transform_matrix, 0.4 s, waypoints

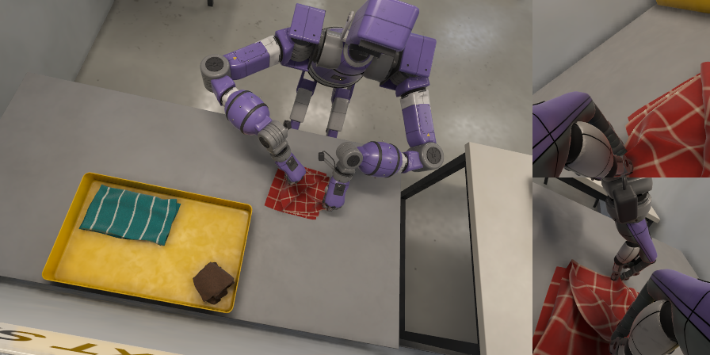R 505 -116 865, 0 0 -100, 47 88 0, 0, tips 14 40 124, 17 49 125, 6 45 63, -10 43 55. L 551 29 816, -1 0 -100, -100 -7 1, 0, tips 15 -43 125, 16 -55 126, 7 -43 72, -10 -41 64. Base. Camera 939 -240 1882, -38 4 -93, -20 97 12
right matrix: -0.882 0.470 -0.003 0.505 0.470 0.882 0.001 -0.116 0.003 0.000 -1.000 0.865; gripper: 0.000; thumb: 0.014 0.040 0.124; index: 0.017 0.049 0.125; middle: 0.006 0.045 0.063; ring: -0.010 0.043 0.055
left matrix: 0.070 -0.998 -0.010 0.551 -0.998 -0.070 -0.003 0.029 0.002 0.010 -1.000 0.816; gripper: 0.000; thumb: 0.015 -0.043 0.125; index: 0.016 -0.055 0.126; middle: 0.007 -0.043 0.072; ring: -0.010 -0.041 0.064
base: 0.000 0.000 0.000

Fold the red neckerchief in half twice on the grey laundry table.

right matrix: -0.882 0.471 -0.003 0.505 0.471 0.882 0.001 -0.116 0.003 -0.001 -1.000 0.865; gripper: 0.001; thumb: 0.018 0.063 0.114; index: 0.022 0.026 0.113; middle: 0.006 0.044 0.063; ring: -0.010 0.042 0.056
left matrix: 0.069 -0.997 -0.019 0.550 -0.998 -0.069 0.000 0.030 -0.001 0.019 -1.000 0.811; thumb: 0.018 -0.069 0.113; index: 0.021 -0.029 0.113; middle: 0.007 -0.043 0.067; ring: -0.010 -0.041 0.059
